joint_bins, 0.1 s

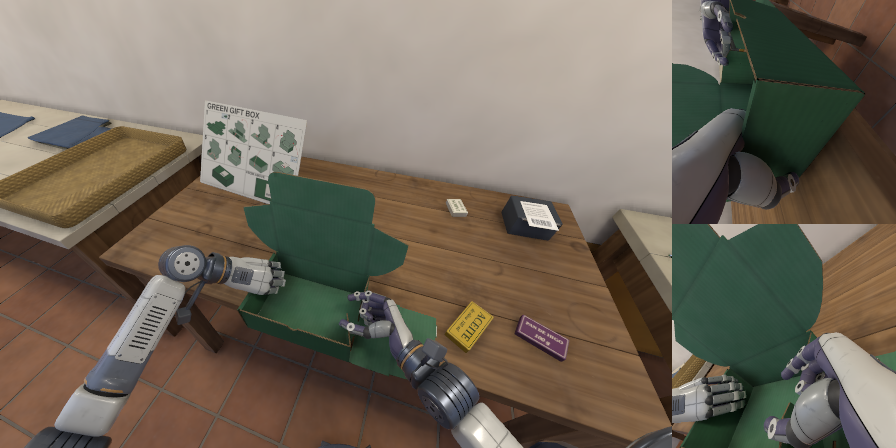R joints -30 22 -18 131 7 -15 87, 387 -72 85, 42 89 -19, 90 -43 -4, 29, tips 12 16 124, 13 77 126, 6 43 75, -10 40 66, -21 39 59. L joints 19 27 -21 102 71 -76 -99, 517 114 25, 53 -23 -82, 41 91 1, 9, tips 15 -37 124, 21 -60 124, 4 -62 124, -12 -60 122, -27 -60 109. Torso joints 668. Base. Head -7 45. Camera 129 -10 603, 71 -9 -70, -12 -99 0

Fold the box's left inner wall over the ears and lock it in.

127 128 128 128 128 129 128 72 132 132 128 129 124 128 128 128 128 128 128 128 128 128 128 127 128 129 128 129 129 126 17 128 128 128 128 128 128 128 128 128 128 128 128 128 128 128 128 128 128 128 128 128
